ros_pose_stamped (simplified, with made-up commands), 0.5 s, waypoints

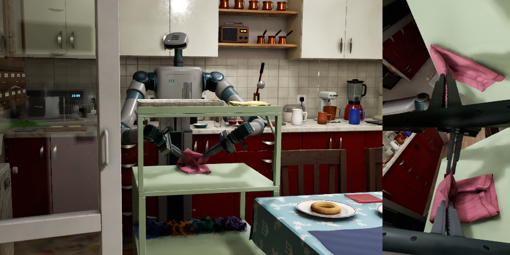R 565 -62 877, -43 72 -55, 80 1 -60, 4. L 565 68 877, -43 -70 -57, 80 0 -60, 5. Base. Camera 2793 -467 1301, -97 20 -12, 20 98 1
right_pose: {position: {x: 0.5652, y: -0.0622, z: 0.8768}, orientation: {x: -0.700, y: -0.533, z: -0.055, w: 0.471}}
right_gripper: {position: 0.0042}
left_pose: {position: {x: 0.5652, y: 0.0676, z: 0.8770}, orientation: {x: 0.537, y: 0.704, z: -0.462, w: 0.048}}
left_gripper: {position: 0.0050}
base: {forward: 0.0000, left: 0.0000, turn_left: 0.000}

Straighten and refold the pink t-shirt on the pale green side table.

right_pose: {position: {x: 0.5830, y: -0.0624, z: 0.8747}, orientation: {x: -0.704, y: -0.525, z: -0.048, w: 0.476}}
right_gripper: {position: 0.0000}
left_pose: {position: {x: 0.5836, y: 0.0677, z: 0.8746}, orientation: {x: 0.533, y: 0.705, z: -0.466, w: 0.040}}
left_gripper: {position: 0.0004}
base: {forward: 0.0000, left: 0.0001, turn_left: 0.000}
